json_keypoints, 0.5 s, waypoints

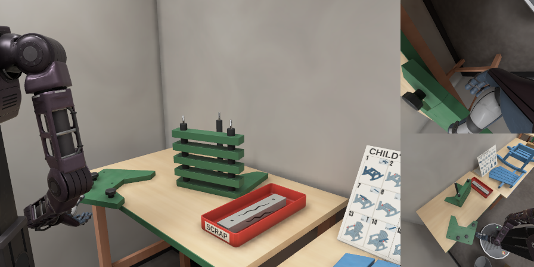R 347 -120 746, 91 -37 19, 16 -12 -98, 62, tips 12 2 105, 18 77 106, 3 76 105, -11 77 102, -24 78 91. Base. Camera -761 -520 1290, 97 -1 -26, -2 -100 -4
{"arm": {"points": [237.4, -75.7, 722.9, 339.9, -114.9, 786.7, 353.1, -125.0, 705.9], "thumb": [12.1, 1.5, 104.7], "index": [17.9, 76.8, 105.6], "middle": [3.4, 76.4, 104.7], "ring": [-10.9, 77.0, 102.0], "little": [-23.5, 78.1, 90.6]}, "base": [0.0, 0.0, 0.000]}

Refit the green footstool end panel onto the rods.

{"arm": {"points": [310.1, -100.2, 722.7, 412.6, -139.3, 786.6, 425.8, -149.5, 705.4], "thumb": [12.1, 0.8, 104.9], "index": [17.8, 77.6, 105.4], "middle": [3.4, 76.6, 104.7], "ring": [-10.8, 77.2, 102.0], "little": [-23.4, 77.7, 90.8]}, "base": [0.0, -0.1, 0.000]}
